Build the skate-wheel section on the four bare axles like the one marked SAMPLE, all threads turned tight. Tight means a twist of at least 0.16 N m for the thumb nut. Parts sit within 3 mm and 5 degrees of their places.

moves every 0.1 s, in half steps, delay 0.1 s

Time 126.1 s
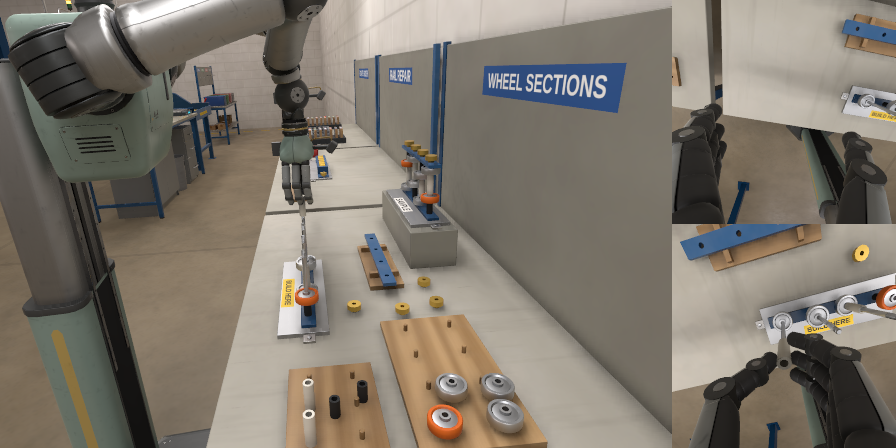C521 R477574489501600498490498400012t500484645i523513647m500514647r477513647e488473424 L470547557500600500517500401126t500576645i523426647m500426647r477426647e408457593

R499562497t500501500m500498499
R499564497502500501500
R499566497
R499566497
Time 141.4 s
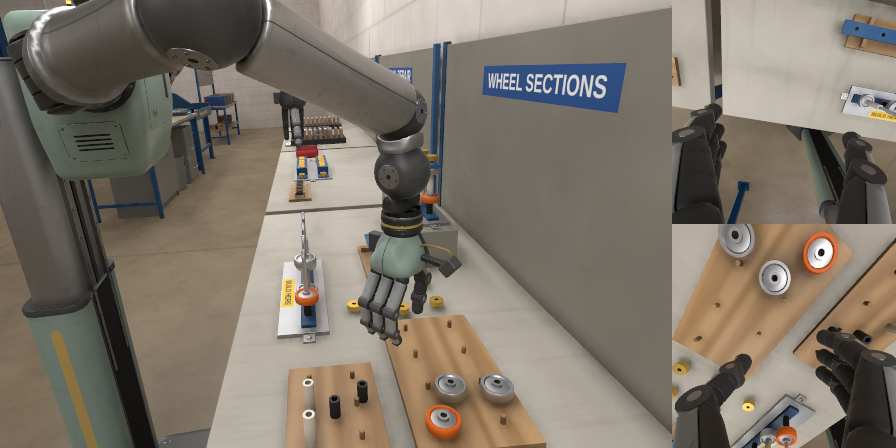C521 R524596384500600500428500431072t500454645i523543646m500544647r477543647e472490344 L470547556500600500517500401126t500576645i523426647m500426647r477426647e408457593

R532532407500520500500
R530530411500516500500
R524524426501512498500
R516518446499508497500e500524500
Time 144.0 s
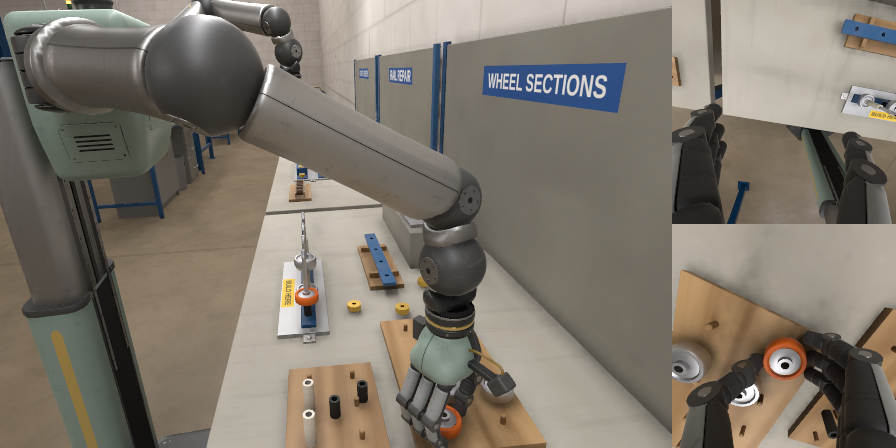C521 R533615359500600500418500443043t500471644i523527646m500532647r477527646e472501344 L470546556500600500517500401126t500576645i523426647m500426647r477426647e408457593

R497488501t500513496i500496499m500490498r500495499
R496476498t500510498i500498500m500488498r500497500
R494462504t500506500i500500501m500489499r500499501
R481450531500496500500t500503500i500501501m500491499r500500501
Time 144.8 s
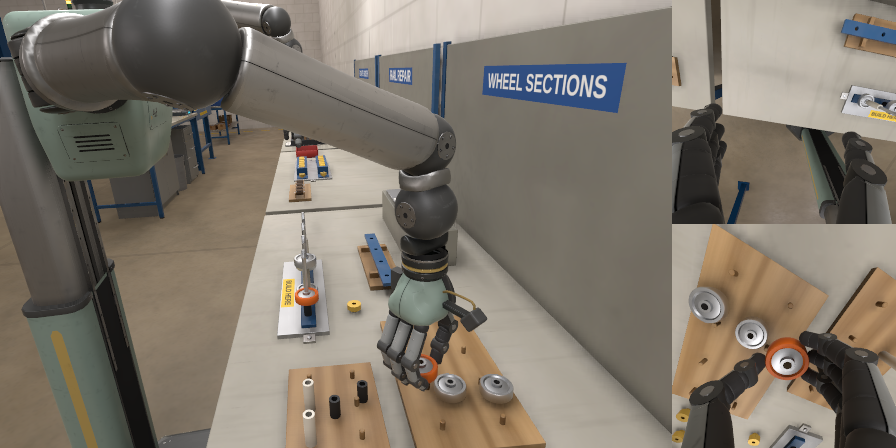C521 R525600375501600500422501438045t500471645i523526646m500533647r477526646e469494340 L470546556500600500517500401126t500576645i523426647m500426647r477426647e408457593

R456460592499484502500t500501500e517478518
R456462592499482502500t500501500e522484524
R455464594500480500500i500501500m500495499r500501500e524484527
R455466594500480500500e528482533
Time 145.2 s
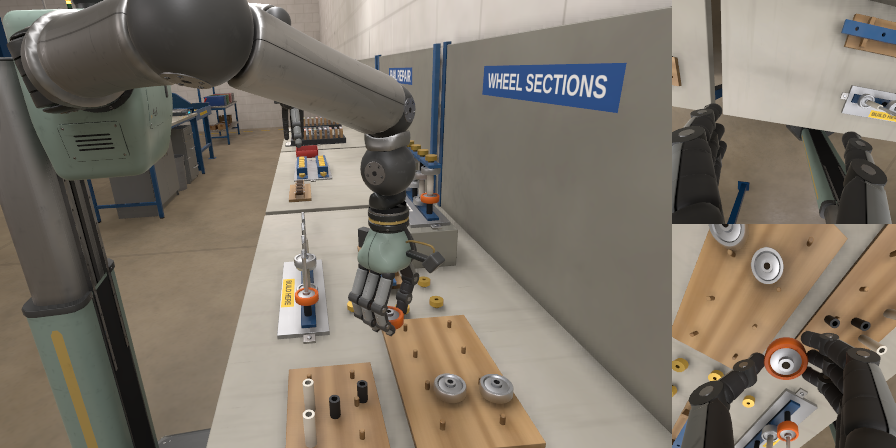C521 R516592396501600500431500428045t500470645i523527646m500532647r477527646e472490344 L470546556500600500517500401126t500576645i523426647m500426647r477426647e408456593

R453466593502478501500t500501499e531482541
R454466596502476501500
R456466597500476500500e537470556
R455468594500476500500e538458572
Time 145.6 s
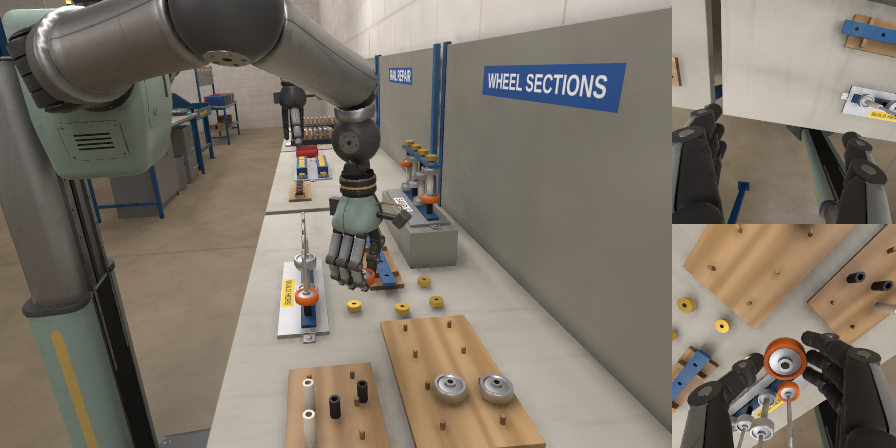C521 R506585417501600500444500417045t500469645i523528646m500532647r477528646e479485354 L470547556500600500517500401126t500576645i523426647m500426647r477426647e408456593

R454468596500474500500t500505499i500499500r500499500
R454470596501474503500t500506499m500495499r500498500
R455470594501476503500t500507499i500498500m500494499e531478578
R452472595500476500500t500505499i500499500e526458590
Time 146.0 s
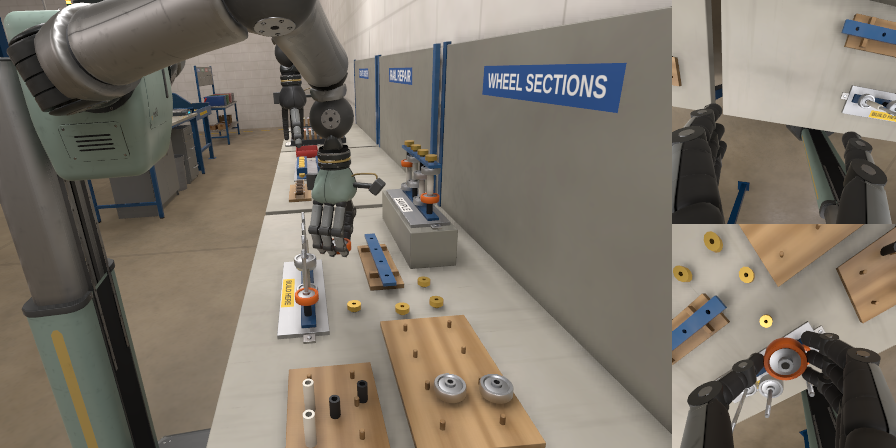C521 R496578438500600500461500408044t500470645i523527646m500532647r477526646e486478371 L470547557500600500517500401126t500576645i523426647m500426647r477426647e408456593

R454472596501478498500t500504499m500495499r500501500e519456596
R452474595500480500500t500502500i500501500m500495500e516472593
R452476595502482501500m500496500e511484593
R454478596502484501500t500501500
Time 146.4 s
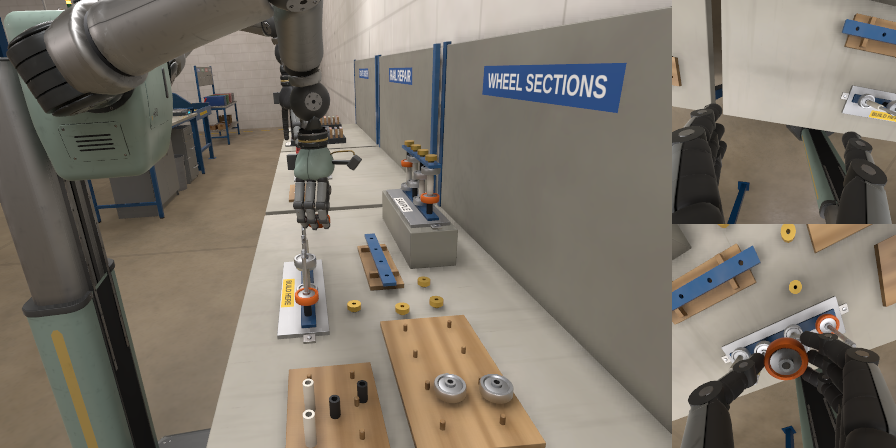C521 R486573459501600500476500403045t500470645i523527646m500532647r477527646e490470392 L470547557500600500517500401126t500576645i523426647m500426647r477426647e408456593

R455480594500484500500i500501500r500501500
R452484595500486500500
R453490593502488501500
R461498579502490501500
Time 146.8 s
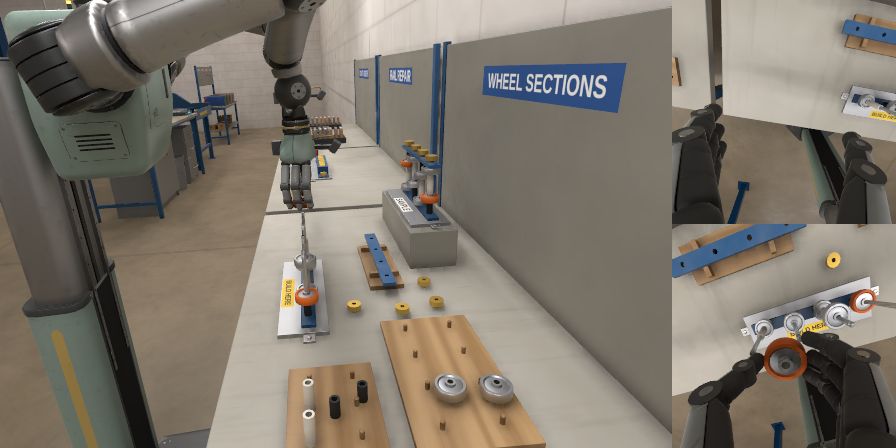C521 R476570481500600500487500401045t500470645i523527646m500532647r477528646e489469414 L470547557500600500517500401126t500576645i523426647m500426647r477426647e408456593

R469506561502492501500i500501500
R481506531
hold
R500498496
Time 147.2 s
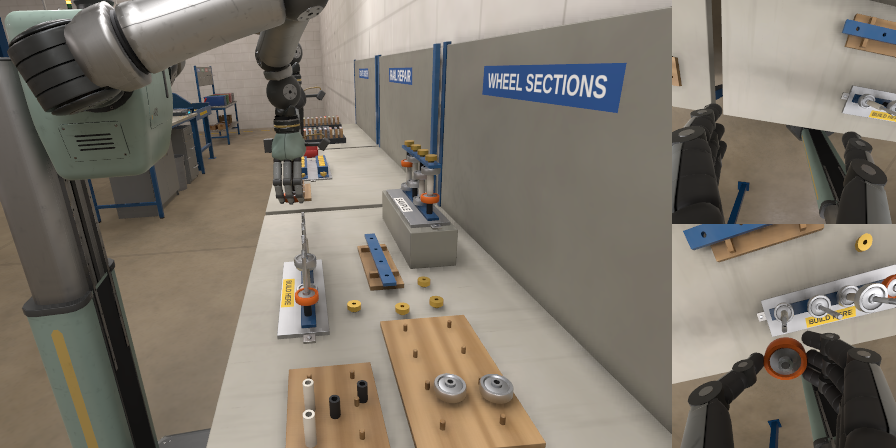C521 R472571489500600500490500400045t500470645i523528646m500532647r477528646e488471423 L470547557500600500517500401126t500576645i523426647m500426647r477426647e408456593

hold
hold
hold
hold
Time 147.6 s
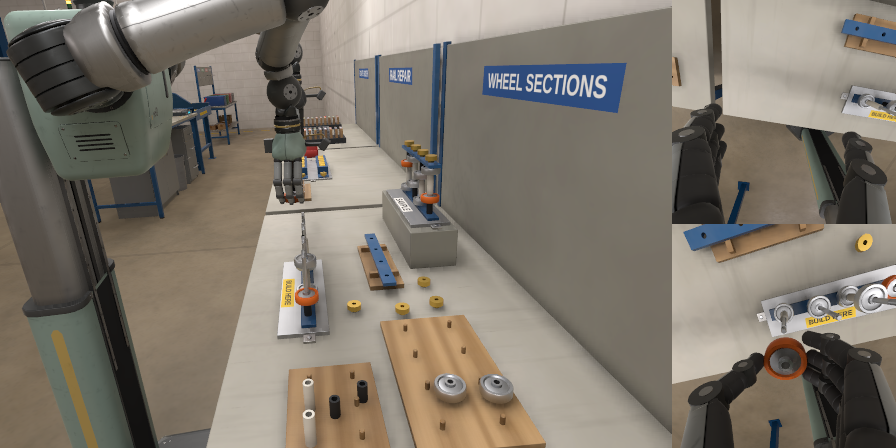C521 R472571489500600500490500400045t500470645i523528646m500532647r477528646e488471423 L470547557500600500517500401126t500576645i523426647m500426647r477426647e408456593

R498498495
hold
hold
hold
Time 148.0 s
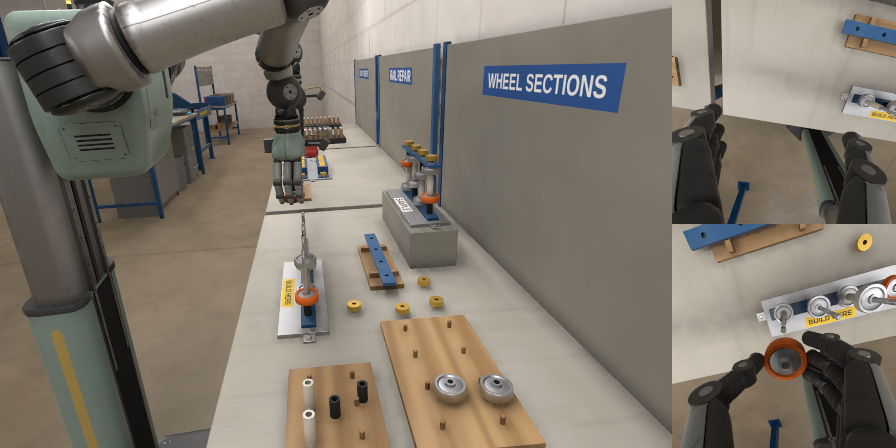C521 R472571489500600500490500400045t500470645i523528646m500532647r477528646e488471422 L470547557500600500517500401126t500576645i523426647m500426647r477426647e408456593

hold
R516516498
R531532498498500499500
R525532497
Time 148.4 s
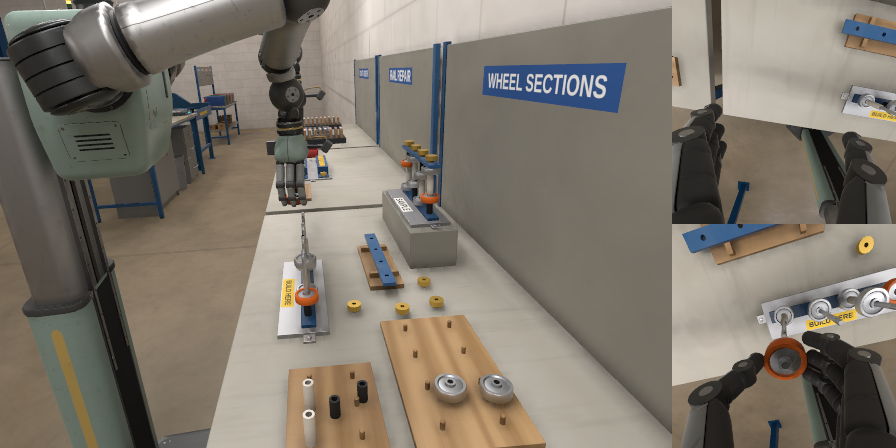C521 R476574489500600500490500400045t500470645i523528646m500532647r477528646e489473423 L470547557500600500517500401126t500576645i523426647m500426647r477426647e408456593

R510522497500500500500
R499516497
R497516497
R497526497e501512507
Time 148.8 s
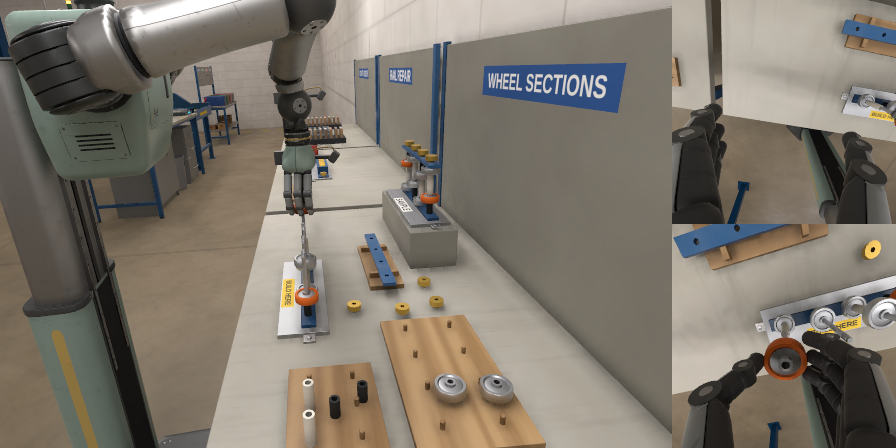C521 R477579489500600499490499400045t500470645i523528646m500532647r477528646e489476423 L470547557500600500517500401126t500576645i523426647m500426647r477426647e408456593

R499540497
R499552497
R498558499
R499552497
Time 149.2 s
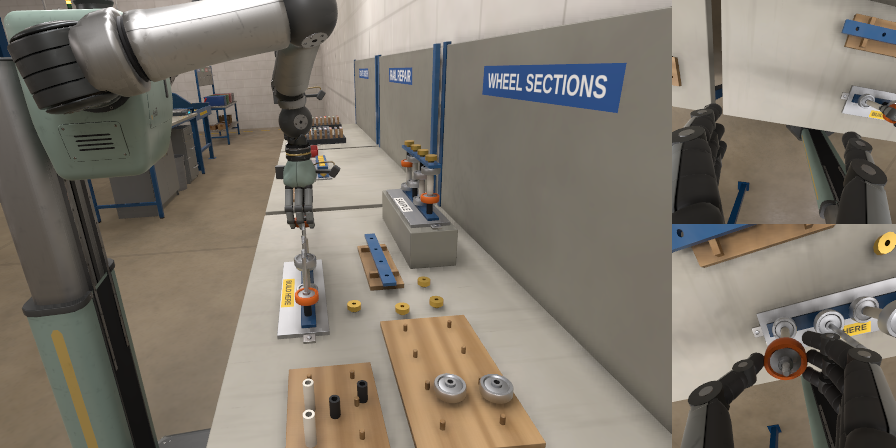C521 R477590489500600499490499400045t500469645i523528646m500532647r477528646e490482426 L470547557500600500517500401126t500576645i523426647m500426647r477426647e408456593

R499538497
R497520497503500499500
hold
R499500497
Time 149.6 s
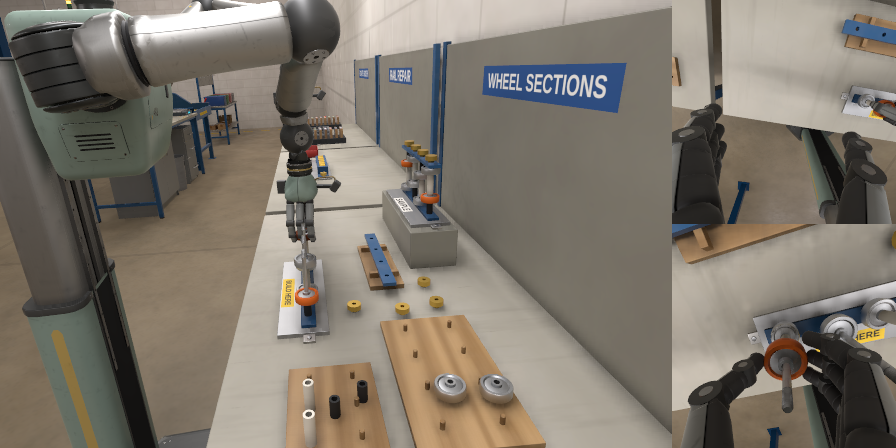C521 R477595489500600500490500400045t500470645i523528646m500532647r477528646e491486426 L470547557500600500517500401126t500576645i523426647m500426647r477426647e408456593

hold
Rt500501499m500497499
Rt500501500m500499500
R497498497t500499500m500501500
Ri500501500r500501500
Rt500499500i500502500m500501500r500502500
R499496497t500498500m500501500
R498488499t500496500i500504500m500503500r500504500
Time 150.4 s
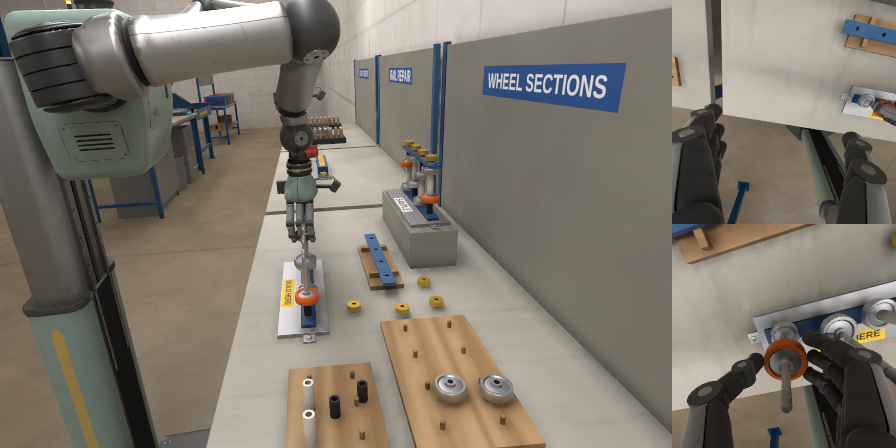C521 R477595489500600500490500400047t500469645i523529646m500533647r477529646e491486426 L470547557500600500517500401126t500576645i523426647m500426647r477426647e408456593

R498458499t500493500i500506500m500506500r500507500
R498428495t500494500i500506500m500504499
R500410489m500501499
R503410477
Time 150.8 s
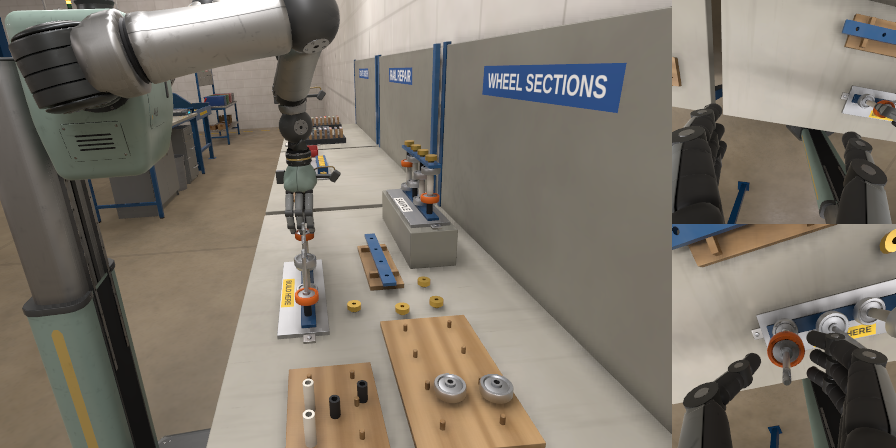C521 R477585489500600501490501400057t500463645i523535646m500538647r477535646e490477423 L470547557500600500517500401126t500576645i523426647m500426647r477426647e408456593

R512430444500502500500m500499500
R520456413r500501500e502466416
R523480397500502500500e502476401
R523494391499504502500
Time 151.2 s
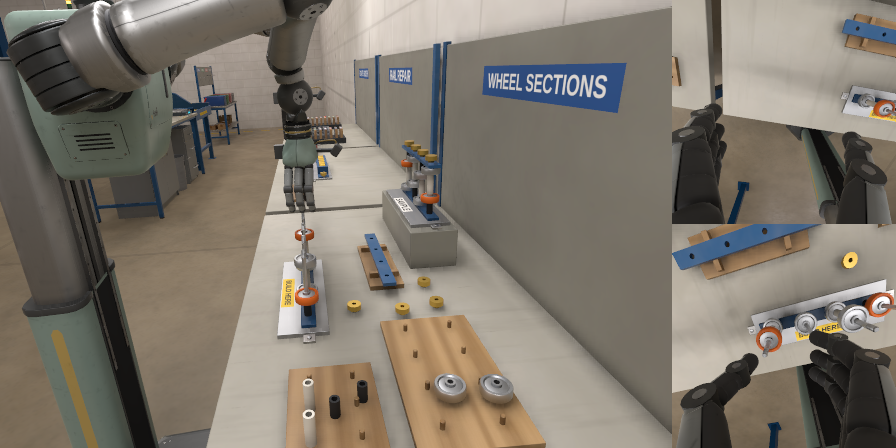C521 R481572476501600501489501401057t500462645i523536646m500537646r477536646e490469405 L470547557500600500517500401126t500576645i523426647m500426647r477426647e408456593

R520502389497504501500
R518506393498504499500
R515510394500504500500
R512514392500504500500
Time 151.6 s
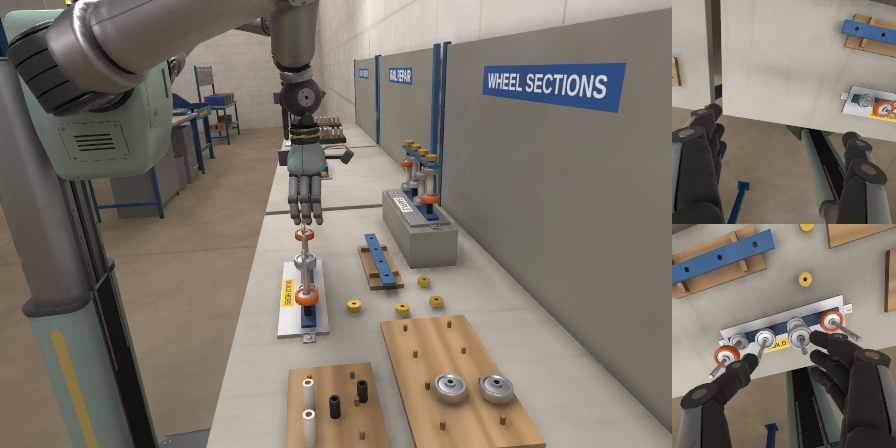C521 R486572452500600500486500401057t500462645i523536646m500536646r477536646e488470381 L470547557500600500517500401126t500576645i523426647m500426647r477426647e408457593

R510518392498504499500e471512402
R510520392498504499500e464512408
R507520393500506500500e456518406
R507522393500506500500
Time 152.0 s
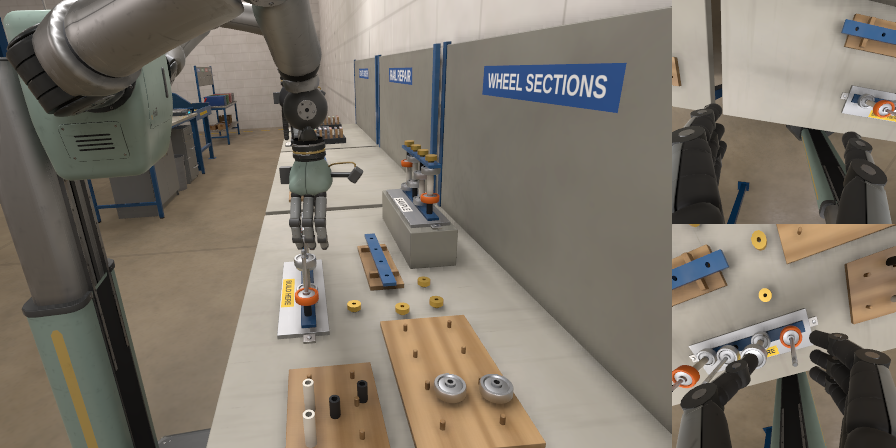C521 R488577428500600500483501401057t500462645i523536646m500536646r477536646e479474359 L470547557500600500517500401126t500576645i523426647m500426647r477426647e408457593

R505524394498504499500
R503526393498504499500
R500528394500506500500
R498528395500506500500e431530431
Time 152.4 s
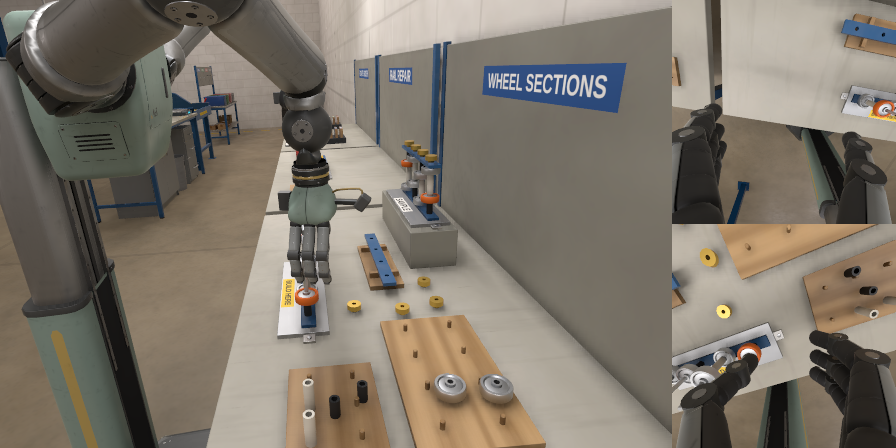C521 R490582405500600501479501402057t500462645i523536646m500536646r477536646e465481339 L470546556500600500517500401126t500576645i523426647m500426647r477426647e408457593

R495528396498504499500
R497530397498504499500
R494532398e424552449
R491532395500504500500
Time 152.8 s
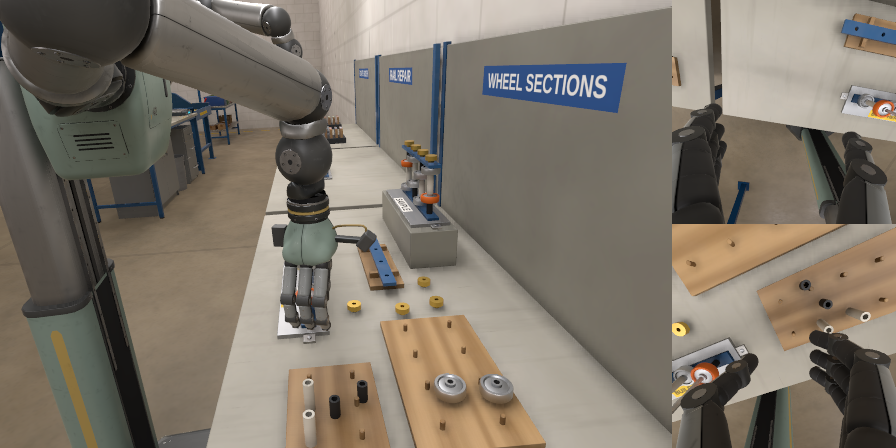C521 R489589383500600501476501403057t500462645i523536646m500536646r477536646e448490326 L470546556500600500517500401126t500576645i523426647m500426647r477426647e408457593

R490532399
R487532404498502499500
R490528418497502501500
R492518441
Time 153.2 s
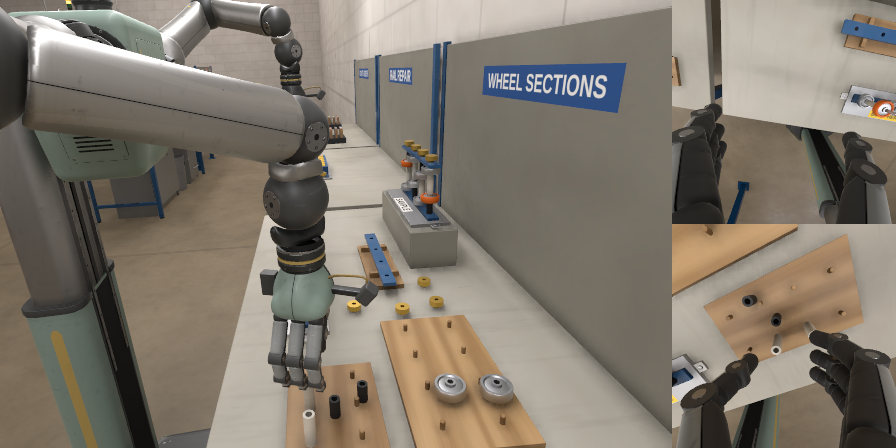C521 R487597361500600501474501403057t500462645i523536646m500536646r477536646e432498319 L470546556500600500517500401126t500576645i523426647m500426647r477426647e408457593

R495508470
hold
hold
hold
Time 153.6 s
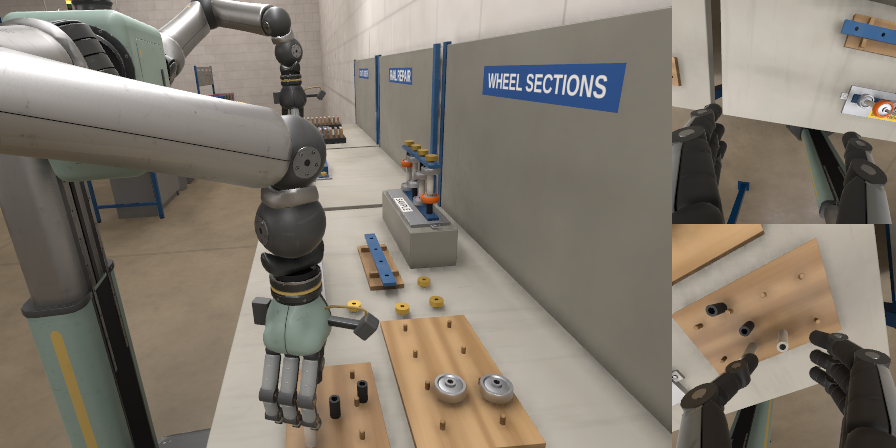C521 R487599355500600500474500404057t500462645i523536646m500536646r477536646e430499318 L470546556500600500517500401126t500576645i523426647m500426647r477426647e408457593

hold
hold
R499498502
hold
hold
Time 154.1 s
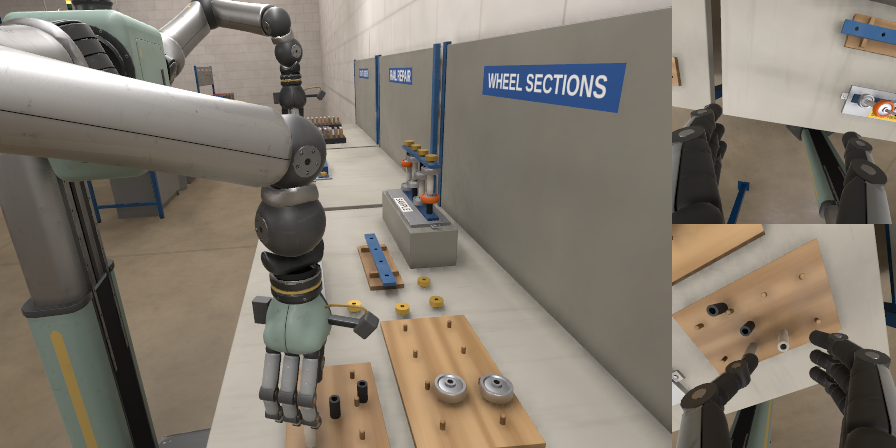C521 R487599355500600500474500404057t500462645i523536646m500536646r477536646e430499318 L470546556500600500517500401126t500576645i523426647m500426647r477426647e408457593

hold
R497502503t500503500i500497500m500497500r500497500
R497510503t500507500i500493500m500493500r500493500
R497524501t500510500i500490500m500490500r500490500
R497534501t500512500i500489500m500488500r500488500
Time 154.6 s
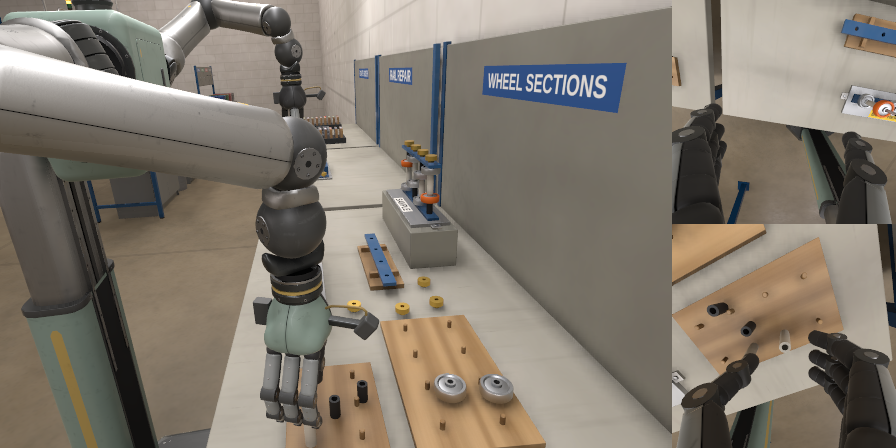C521 R487600355500600500474500404050t500465645i523532646m500533647r477532646e431499319 L470546556500600500517500401126t500576645i523426647m500426647r477426647e408457593

R497534501t500512500i500489500m500488500r500489500
R500528500t500512500i500489500m500488500r500489500
R497518501t500506500i500496500m500496500r500496500
R497508501t500509497i500496499m500496499r500496499e501506503
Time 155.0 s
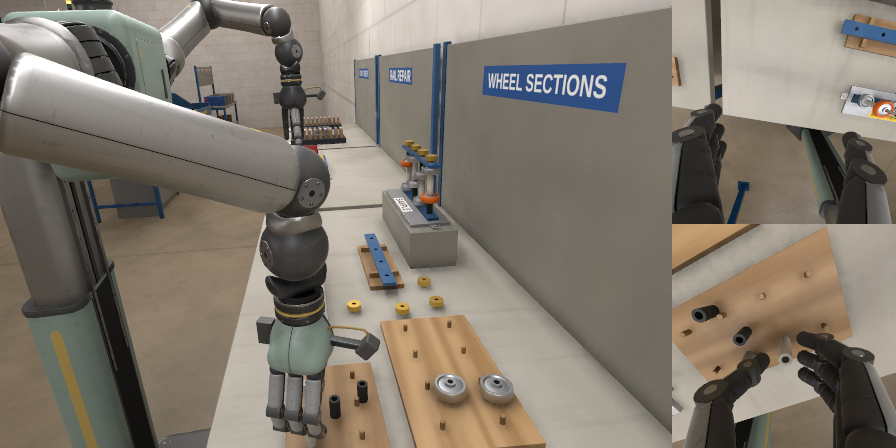C521 R487608355500600500474500404024t500478645i523520646m500519647r477520646e434499319 L470546556500600500517500401126t500576645i523426647m500426647r477426647e408457593

R497502501t500501500i500499500m500499500r500499500
Rt500504500i500496500m500496500r500496500
Ri500497501
Rt500501500i500500501m500499500r500499500
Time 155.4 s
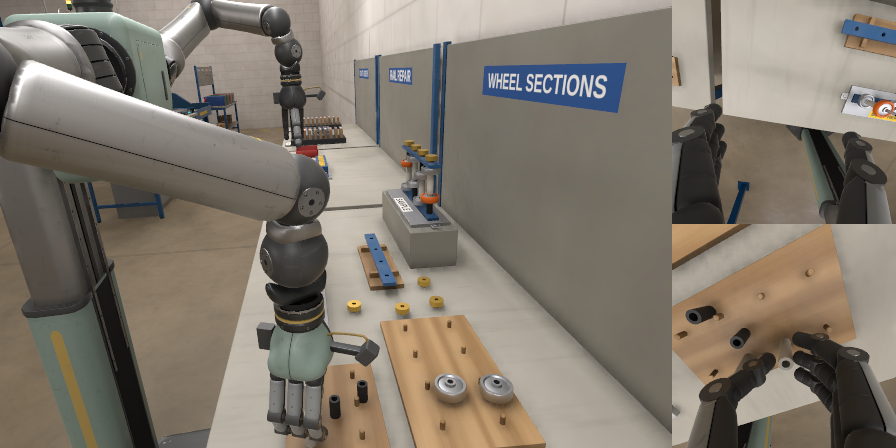C521 R487608355500600500474500404017t500482644i523517646m500517647r477517646e434500319 L470546556500600500517500401126t500576645i523426647m500426647r477426647e408457593

R498494499t500514495i500493498m500493498r500493498
R498488499t500501500i500498500m500499500r500499500
R497476501t500502499i500498499m500498499
R497462507t500506498i500497499m500493498r500498500
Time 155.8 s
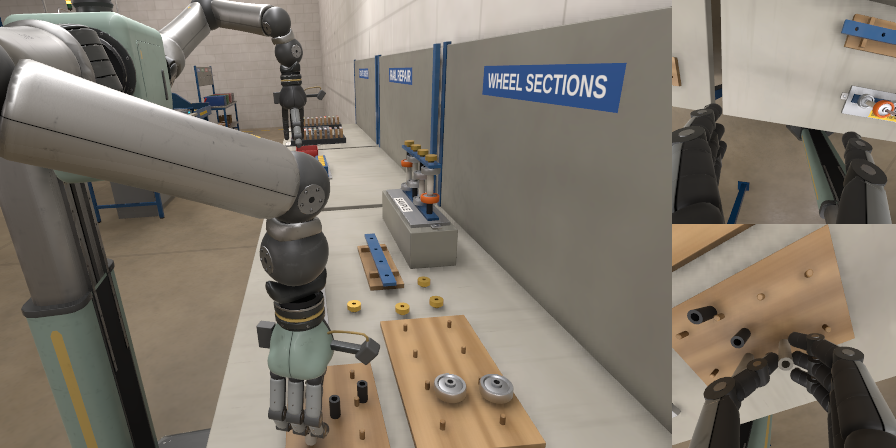C521 R487607355500600500474500404012t500486644i523513646m500516647r477513646e433500319 L470546556500600500517500401126t500576645i523426647m500426647r477426647e408457593

R494444530t500513495i500494498m500490497r500494498
R492430555500498500500t500511495m500491497r500495498
R492428577500496500500t500509497m500490497r500496499
R492434588500494500500t500504499i500499500m500491497r500500501
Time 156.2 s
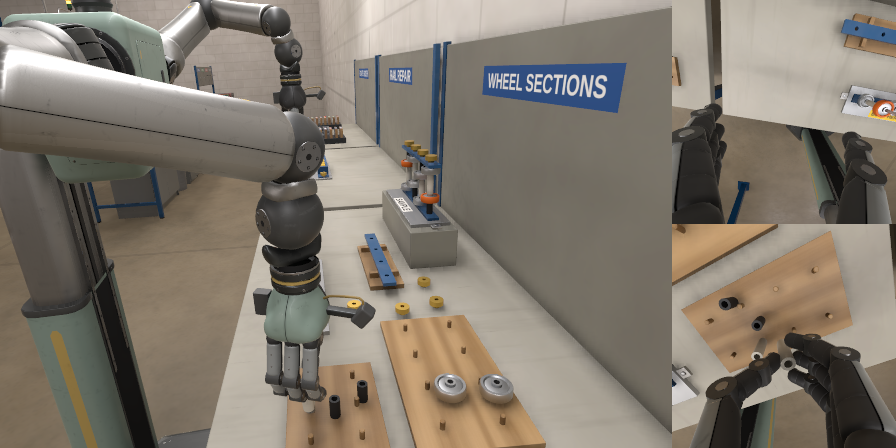C521 R486594363500600500475501403010t500489643i523508644m500517647r477509644e435498320 L470546556500600500517500401126t500576645i523426647m500426647r477426647e408457593

R491440591500494500500t500500501i500502501m500492498r500502501
R491444591500494500500t500499501i500503501m500493498r500503501
R490448593500492500500t500499500i500503501m500494498r500503501
R488448597500492500500t500499500i500503501e580448548
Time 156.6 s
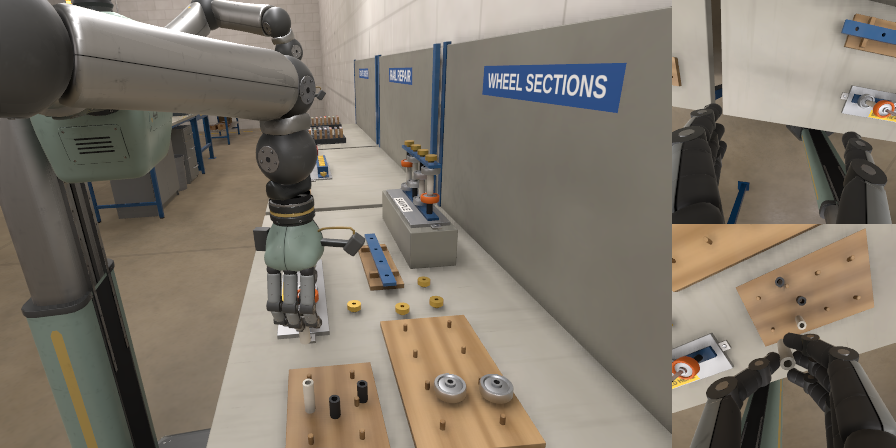C521 R484581384501600500479500402011t500487644i523510645m500516647r477511645e448491326 L470547556500600500517500401126t500576645i523426647m500426647r477426647e408457593

R488450597500492500500m500496499r500502501e580428559
R490452598502492501500e574426567
R490456598502492501500t500500501m500497499r500502500e568426577
R490458598502494501500i500501501e563434584
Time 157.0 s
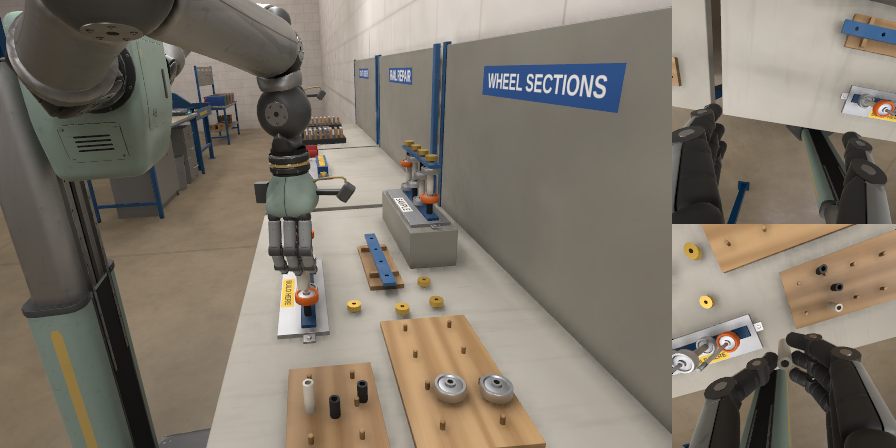C521 R482571405500600500485500401012t500485645i523512646m500515647r477512646e465475340 L470547556500600500517500401126t500576645i523426647m500426647r477426647e408457593

R488464597500494500500m500498499r500501500e560446585
R489476591t500501499e555466587
R490492578502496501500e545480575
R494504558e533492557
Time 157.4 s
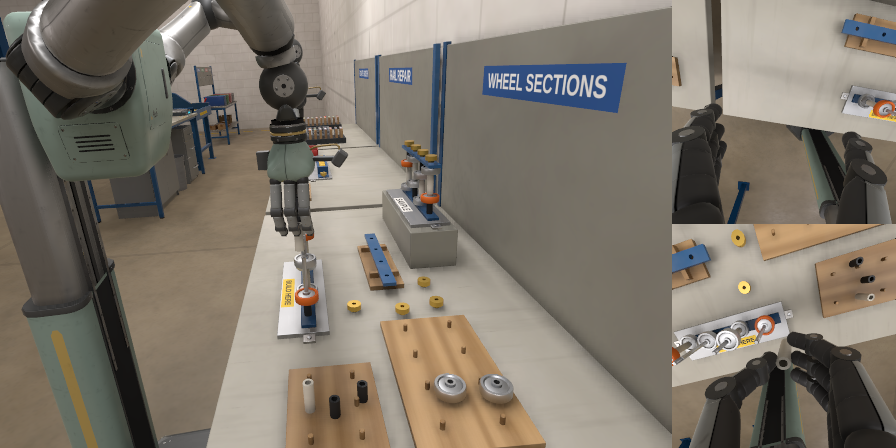C521 R480565425501600499489499401013t500484645i523513647m500515647r477514646e477466359 L470547557500600500517500401126t500576645i523426647m500426647r477426647e408457593

R497506529
R497502507
hold
hold
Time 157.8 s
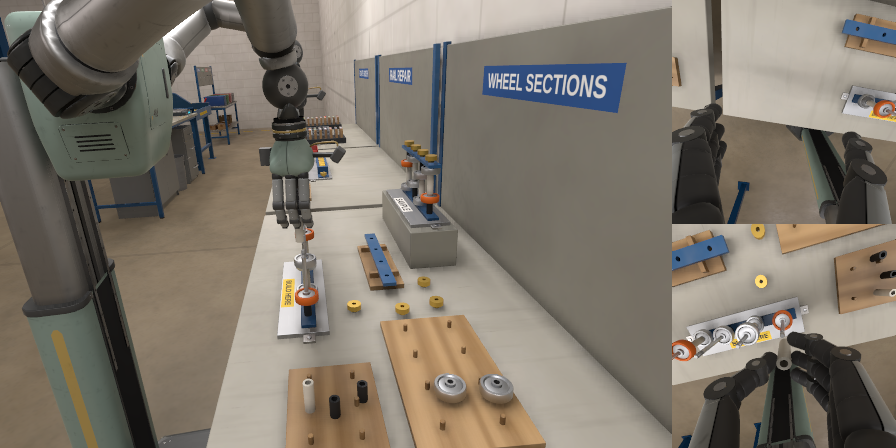C521 R480566431500600500490500401013t500484645i523513647m500515647r477514646e479466363 L470547557500600500517500401126t500576645i523426647m500426647r477426647e408457593

hold
hold
R499500497
hold
